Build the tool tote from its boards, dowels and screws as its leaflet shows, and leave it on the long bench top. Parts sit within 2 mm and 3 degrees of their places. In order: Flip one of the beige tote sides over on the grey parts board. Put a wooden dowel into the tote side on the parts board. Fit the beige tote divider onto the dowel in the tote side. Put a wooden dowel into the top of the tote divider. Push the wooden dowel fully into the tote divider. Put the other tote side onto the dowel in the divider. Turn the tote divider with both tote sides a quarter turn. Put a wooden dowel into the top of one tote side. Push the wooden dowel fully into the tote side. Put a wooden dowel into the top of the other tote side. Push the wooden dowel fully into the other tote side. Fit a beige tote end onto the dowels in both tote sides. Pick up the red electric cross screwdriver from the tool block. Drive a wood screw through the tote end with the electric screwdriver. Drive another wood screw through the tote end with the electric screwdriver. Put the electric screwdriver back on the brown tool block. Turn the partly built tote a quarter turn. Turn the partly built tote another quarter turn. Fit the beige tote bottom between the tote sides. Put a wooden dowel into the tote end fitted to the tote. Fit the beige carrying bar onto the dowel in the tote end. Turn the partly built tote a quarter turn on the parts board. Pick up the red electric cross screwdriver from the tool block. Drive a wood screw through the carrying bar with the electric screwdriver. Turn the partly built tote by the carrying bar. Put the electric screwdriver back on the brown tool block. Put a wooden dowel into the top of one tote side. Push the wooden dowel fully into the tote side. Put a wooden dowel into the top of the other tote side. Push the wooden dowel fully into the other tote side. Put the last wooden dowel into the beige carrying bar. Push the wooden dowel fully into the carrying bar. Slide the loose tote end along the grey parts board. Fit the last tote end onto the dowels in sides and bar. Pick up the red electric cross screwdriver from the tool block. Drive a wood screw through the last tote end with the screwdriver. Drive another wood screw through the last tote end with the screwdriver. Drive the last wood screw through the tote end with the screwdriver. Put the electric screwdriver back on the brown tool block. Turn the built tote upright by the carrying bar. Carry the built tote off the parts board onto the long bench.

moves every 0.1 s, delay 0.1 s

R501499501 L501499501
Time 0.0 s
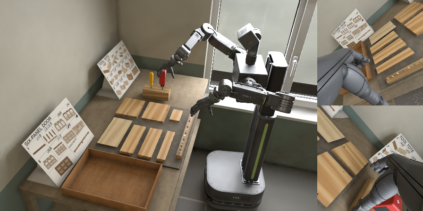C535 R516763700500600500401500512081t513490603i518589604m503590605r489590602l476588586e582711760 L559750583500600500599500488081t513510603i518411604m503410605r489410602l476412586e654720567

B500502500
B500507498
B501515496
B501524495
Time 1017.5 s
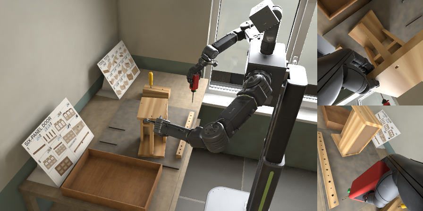C535 R559756670499600494407497462036t504516603i515562605m503566605r487558602l476560592e643689717 L506755577508500600500400500009t514473604i521452606m506451605r491464547l482465542e557706487

R505531500
R502521500 Lt508454467i492533478m497524484
R501513500
R501506500
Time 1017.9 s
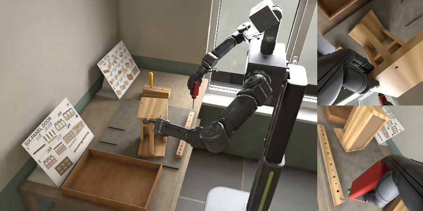C535 R560768670499600494407497463036t504516603i515562605m503566605r487558602l476560592e640691717 L506755577508500600500400500009t514473604i520452606m506451605r491464547l482465542e557706487

hold
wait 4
R500498498
hold
hold
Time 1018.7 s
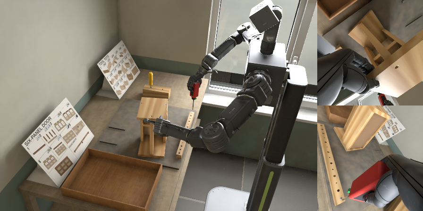C535 R560769670499600494407497463036t504516603i515562605m503566605r487558602l476560592e639692717 L506755577508500600500400500009t514473604i520452606m506451605r491464547l482465542e557706487

hold
hold
R501500500
R501502500499500501500
R501505499
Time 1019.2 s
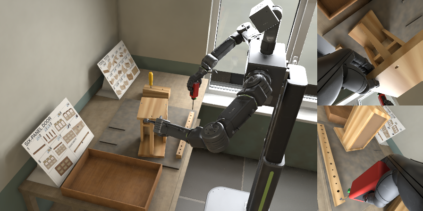C535 R560769670499600494407497463036t504516603i515562605m503566605r487558602l476560592e639692717 L506755577508500600500400500009t514473604i520452606m506451605r491464547l482465542e557706487

R501506499498500502500
R501507499
R501506500
R501506499
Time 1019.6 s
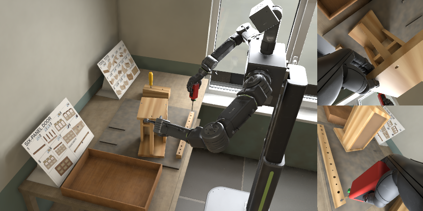C535 R560771670497600492407494463036t504516603i515562605m503566605r487558602l476560592e639693717 L506755577508500600500400500009t514473604i520452606m506451605r491464547l482465542e557706487

R501505499
hold
R502505501
Rt510546478m501481494r503493498
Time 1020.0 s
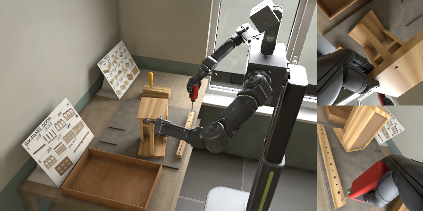C535 R560772669497600492407494463036t503516603i515562605m503566605r487558602l476560592e638694716 L506755577508500600501400500009t514473604i520451606m506451605r491464547l482465542e557706487

hold
hold
hold
hold
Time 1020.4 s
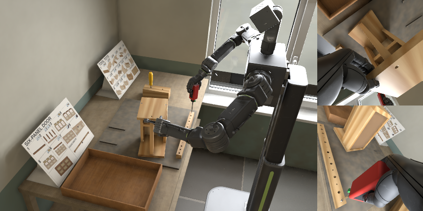C535 R560773669497600492407494463036t504516603i515562605m504566605r487558602l476560592e638694716 L506755577508500600500400500009t514473604i520451606m506451605r491464547l482465542e557706487

hold
hold
hold
hold
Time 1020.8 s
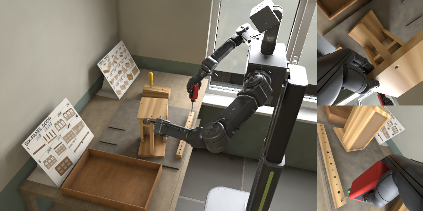C535 R560773669497600493407494463036t504516603i515562605m504566605r487558602l476560592e638694716 L506755577508500600500400500009t514473604i520451606m506451605r491464547l482465542e557706487

hold
hold
hold
R501502501
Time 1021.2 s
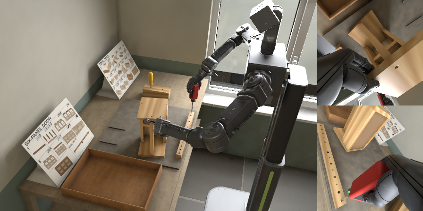C535 R560773669497600493407494463036t504516603i515562605m504566605r487558602l476560592e638694716 L506755577508500600500400500009t514473604i520451606m506451605r491464547l482465542e557706487

R502500501
R502496501
R502491500
R501485500
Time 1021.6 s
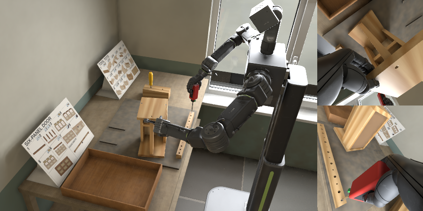C535 R560772670497600493407494463036t504516603i515562605m504566605r487558602l476560592e638694716 L506755577508500600500400500009t513473604i520452606m506451605r491464547l482465542e557706487

R501479499
R502477499
R502476499
R502480499
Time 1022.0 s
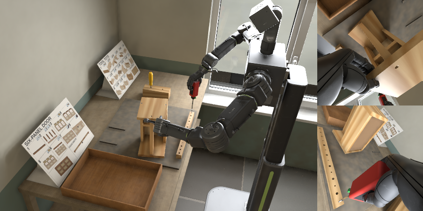C535 R560767670497600492407494463036t504516603i515562605m504566605r487558602l476560592e640692717 L506755577508500600500400500009t514473604i520451606m506451605r491464547l482465542e558706487

R501485500
R501491500
hold
hold
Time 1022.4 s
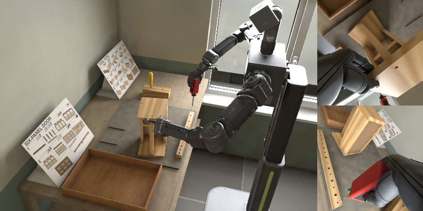C535 R560761670497600492407494463036t504516603i515562605m504566605r487558602l476560592e642690717 L506755577508500600500400500009t514473604i520452606m506451605r491464547l482465542e557706487

hold
R499492499
R496483499
R491468499
R488456499500499500500
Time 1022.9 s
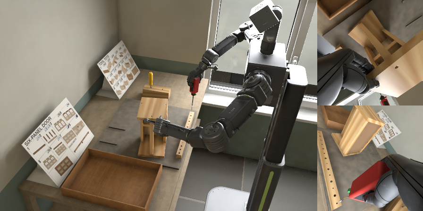C535 R559760670497600492407494463036t504516603i515562605m504566605r487558602l476560592e642689717 L506755577508500600500400500009t514473604i520452606m506451605r491464547l482465542e557706487

R485444497
R484437495
R485433493e487485501
R488431491500499500500e486485501
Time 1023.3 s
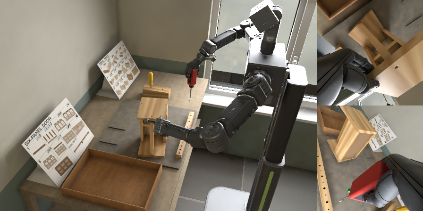C535 R554743669497600492408495462036t504516603i515562605m504566605r487558602l476560592e641686717 L506755577508500600500400500009t514473604i520452606m506451605r491464547l482465542e557706487

R492431489e485483500 Le499501501
R496432486e486483500
R500433483500499500500
R502435480
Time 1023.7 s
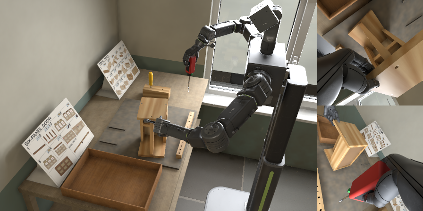C535 R550719666498600492408495461036t504516603i515562605m504566605r487558602l476560592e637681717 L506755577508500600500400500009t514473604i520452606m506451605r491464547l482465542e558706487

R499444475500499500500
R494455468500498500500
R483470459
R473482452500497500500
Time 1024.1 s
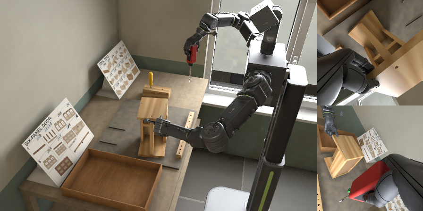C535 R550700658498600493408495460036t504516603i515562605m504566605r487558602l476560592e629674716 L506755577508500600500400500009t514473604i520451606m506451605r491464547l482465542e557706487

R466492446500497501500e437484478
R463496444499496501500e438485473
R462498443499496501500e439487468
R462499443499496501500e441489463
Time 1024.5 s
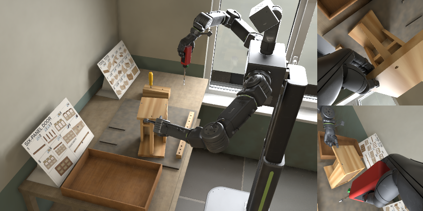C535 R540695643498600493410496457036t504516603i515562605m504566605r487558602l476560592e608669710 L506755577508500600500400500009t513473604i520452606m506451605r491464547l482465542e557706487

R461499444500497501500e444491459
R461500444500497501500e447494455
R461499444500497501500e451495451
R461499444499497501500e455496448
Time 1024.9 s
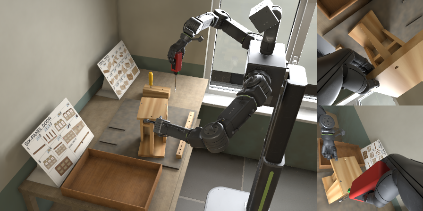C535 R524695621499600493412496453036t504516603i515562605m504566605r487558602l476560592e589665696 L506755577508500600500400500009t514473604i520452606m506451605r491464547l482465542e558706487

R462499444499497501500e460498446
R462499444499497501500e463500442
R462500445500496501500e467501438
R462500446
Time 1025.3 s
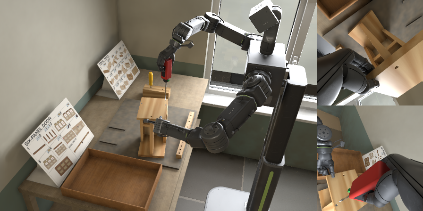C535 R512695604500600492414496450036t504516603i515562605m504566605r487558602l476560592e574663678 L505755577508500600500400500009t513473604i520452606m506451605r491464547l482465542e558706487

R466503451500497502500
R472506459499498502500
R481511472499498502500
R488514484
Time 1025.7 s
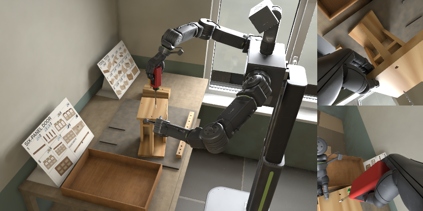C535 R499696585500600493416496446036t504516603i515562605m504566605r487558602l476560592e565665658 L505755576508500600500400500009t514473604i520451606m506451605r491464547l482465542e558706487

R495513494
R499510500
hold
R502502502
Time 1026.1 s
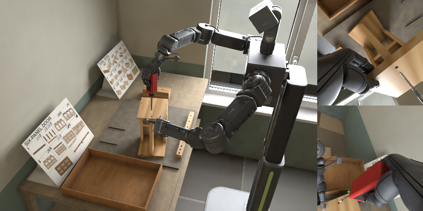C535 R494701579499600492417495445036t504516603i515562605m504566605r487558602l476560592e563668652 L505755577508500600500400500009t514473604i520451606m506451605r491464547l482465542e558706487

hold
Rt510546477m500482494
hold
hold
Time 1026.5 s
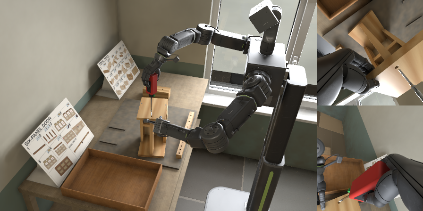C535 R494702579499600492417495445036t504516603i515562605m504566605r487558602l476560592e563669652 L505755576508500600500400500009t514473604i520451606m506451605r491464547l482465542e558706487

hold
R504497502
hold
R504497502
R503498502
hold
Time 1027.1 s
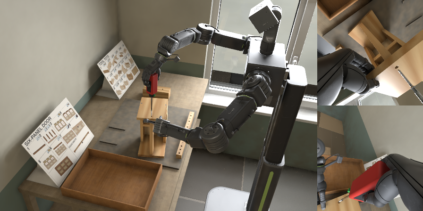C535 R494702579499600492417495445036t504516603i515562605m504566605r487558602l476560592e563669653 L505755577508500600500400500009t514473604i520451606m506451605r491464547l482465542e558706487

hold
R502499502
hold
R502501502500500499500
R501502502
R501504502
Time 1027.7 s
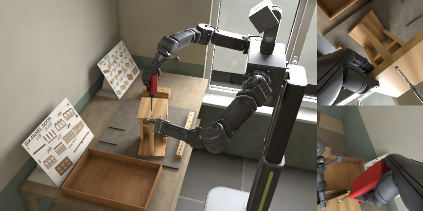C535 R494703579500600492416495445036t504516603i515562605m504566605r487558602l476560592e563669653 L505755577508500600500400500009t514473604i520451606m506451605r491464547l482465542e558706487

R502505502
R503506501
R503506501
R502505501
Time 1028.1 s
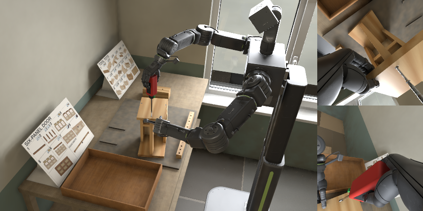C535 R494705580500600492417496445036t504516603i515562605m504566605r487558602l476560592e563670653 L505755577508500600500400500009t514473604i520451606m506451605r491464547l482465542e558706487

R502503502
R502501501
hold
hold
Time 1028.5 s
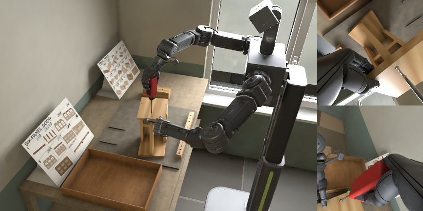C535 R494707580500600492417496445036t504516603i515562605m504566605r487558602l476560592e563671653 L505755577508500600500400500009t514473604i520451606m506451605r491464547l482465542e558706487

hold
R503499502
R503500502
R503502502
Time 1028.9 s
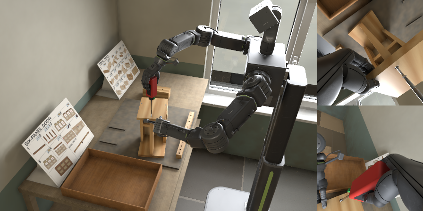C535 R494707580500600492417496445036t504516603i515562605m504566605r487558602l476560592e563671653 L505755577508500600500400500009t514473604i520451606m506451605r491464547l482465542e558706487

R503502501
R503502501
R503501501
R503501501
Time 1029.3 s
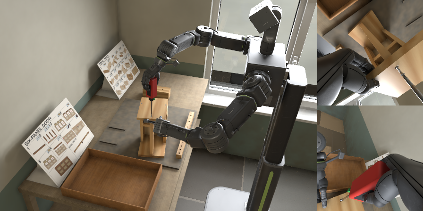C535 R494708580500600492417495445036t505516603i515562605m504566605r487558602l476560592e563672653 L505755576508500600500400500009t514473604i520451606m506451605r491464547l482465542e558706487

hold
hold
R502502501
R502505501
R502508501
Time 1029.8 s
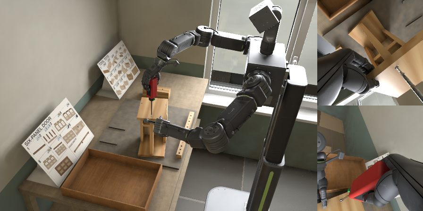C535 R494708580500600492417495445036t505516603i515562605m504566605r487558602l476560592e563672653 L506755576508500600500400500009t514473604i520451606m506451605r491464547l482465542e558706487

R502510501501500500500t510546478r503492498
R502511501
R502512501t513547477r502493499
R501513501
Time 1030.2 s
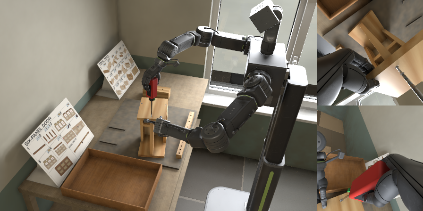C535 R494708580499600492417495445036t505516603i515562605m504566605r487558602l476560592e563672653 L506755576508500600501400500009t514473604i520451606m506451605r491464547l482465542e557706487

R501513502r502495499
R501513502r502498500
R501513501
R501513501
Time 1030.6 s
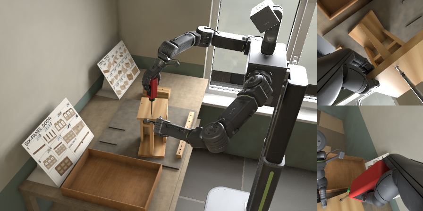C535 R494709580498600492417495445036t506515603i515562605m504566605r487557602l476560592e563673653 L506755576508500600501400500009t514473604i520451606m506451605r491464547l482465542e557706487

R501513501
R501513501
R501513501
R501513501
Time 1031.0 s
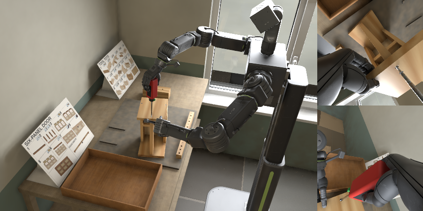C535 R494709580499600492417495445036t506515603i515562605m504566605r487557602l476560592e563673653 L506755576508500600501400500009t514473604i520451606m506451605r491464547l482465542e557706487

hold
R501513501
hold
R501513502
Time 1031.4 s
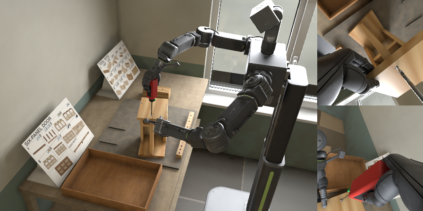C535 R494710580499600492417495445036t506515603i515562605m504566605r487557602l476560592e563673653 L506755576508500600501400500009t514473604i520451606m506451605r491464547l482465542e557706487

R501513502
R501513502
R501513501
R501513501
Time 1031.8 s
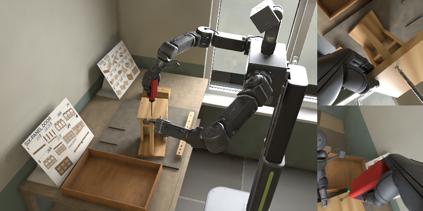C535 R494710580499600492417495444036t506515603i515562605m505566605r487557602l476560592e563673653 L506755576508500600501400500009t514473604i520451606m506451605r491464547l482465542e557706487

R501513501
hold
R501513502
R501513502
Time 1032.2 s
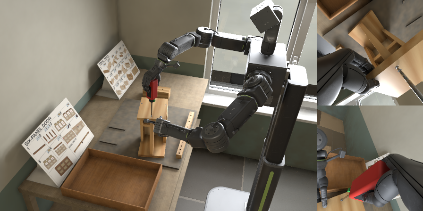C535 R494710579499600492417495444036t505515603i515562605m505566605r487557602l476560592e563674653 L506755576508500600501400500009t514473604i520451606m506451605r491464547l482465542e557706487

R501514502 Lt507455467i492534477m497524485
hold
hold
hold
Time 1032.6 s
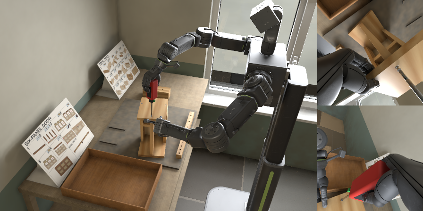C535 R494711580499600492417494444036t505516603i515562605m505566605r488557602l476560592e563674653 L506755576508500600501400500009t514473604i520451606m506451605r491464547l482465542e557706487

R500513501r502496499
R500513501
R501514501
hold
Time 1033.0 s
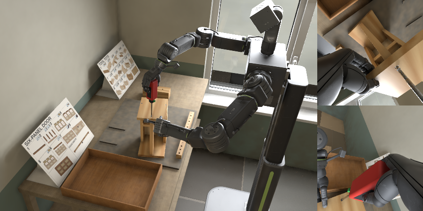C535 R494711579499600492417495444036t505515603i515562605m505566605r488557602l476560592e563674653 L506755576508500600500400500009t514473604i520451606m506451605r491464547l482465542e557706487

R501513502
Rr502494499
R500514502
hold
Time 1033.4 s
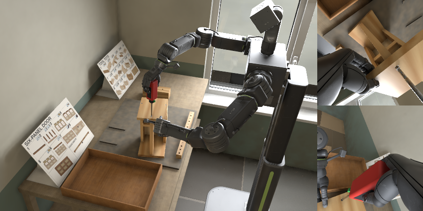C535 R494711579499600492417495444036t505516603i515562605m505566605r488558602l476560592e563674653 L506755576508500600500400500009t513473604i520451606m506451605r491464547l482465542e557706487

R501514502r502496499
hold
hold
R501514502r502494499
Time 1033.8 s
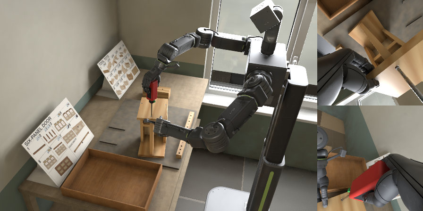C535 R494712579499600492417495444036t505516603i515562605m505566605r488558602l476560592e563675653 L506755576508500600500400500009t514473604i520451606m506451605r491464547l482465542e557706487

hold
R501514502
hold
R500514502
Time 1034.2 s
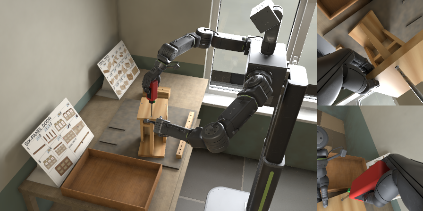C535 R494712579499600492417494444036t505516603i515562605m505566605r488558602l476560592e563675653 L506755576508500600500400500009t514473604i520451606m506451605r491464547l482465542e557706487

hold
hold
R501514502
hold
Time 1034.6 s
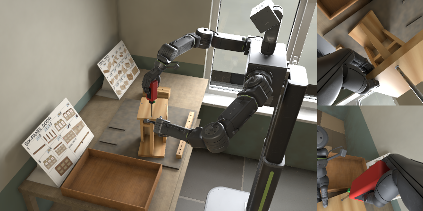C535 R494712579499600492417494444036t505516603i515562605m505566605r488558602l476560592e563675653 L506755576508500600500400500009t514473604i520451606m506451605r491464547l482465542e557706487

R501514502
hold
hold
R500510502
R500505502
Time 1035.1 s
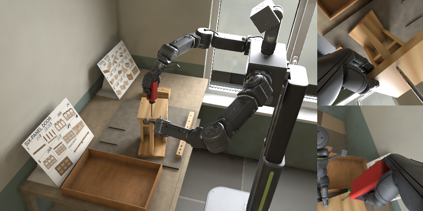C535 R494713579499600492418494443036t504516603i515562605m505566605r488558602l476560592e563675654 L506755576508500600500400500009t514473604i520451606m506451605r491464547l482465542e557706487

R500496502
R500485502m499481494r502495499
R501476501r502497499
R503469500t510547476r502501500
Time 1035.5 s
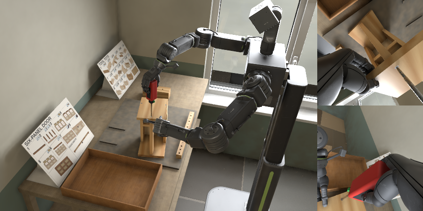C535 R494711580500600493417496444036t508515603i515562605m504565605r488557602l476560592e563675653 L505755577508500600500400500009t513473604i520452606m506451605r491464547l482465542e557706487

R504472501
R504479501 Lt505461478i494527485m498519489
R503488501t508547476r502498500 Lt501486495i498510496m499507497
Lt500501500i500499500m501500500
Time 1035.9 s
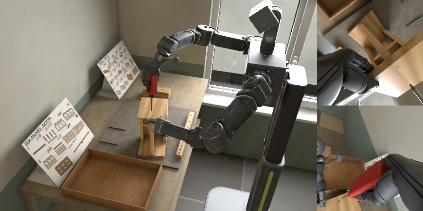C535 R494702580500600493417496445036t507515603i515562605m504566605r488557602l476560592e563670652 L506755577508500600500400500010t513473604i520451606m505451605r491464547l482465542e558706487

Lt500501500i500499500m501499500
Rr502499500 Lt500501500i500499500m500499500
Lt500502499i500499499m500499499
Lt500505500i499495499m500496499r500501501l500500501
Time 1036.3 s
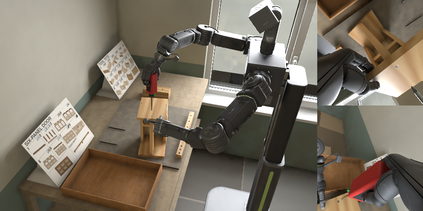C535 R494702579500600493417496445036t507515603i515562605m504566605r488557602l476560592e563670652 L505755576508500600500400500015t513475604i521448607m506448606r491464547l482465542e558706487

Rt508547477 Lt500508500i500489499m499489499l501502502
Lt500508500i499488499m499488499r500502505l500501503
Lt500505500i500493499m499493500r500501504l500501505
Li500499500l500501504
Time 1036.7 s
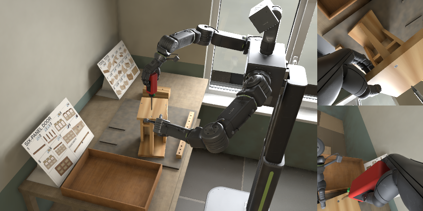C535 R494702580500600493417496445036t506515603i515562605m504566605r487558602l476560592e563670652 L505755577508500600500400500034t513483604i520437605m505437605r491466550l482466545e558706487

Lm500501501r500500502l500500503
Rt507547477 Lm500501500
L501499498r500500502l501500501
L501499494
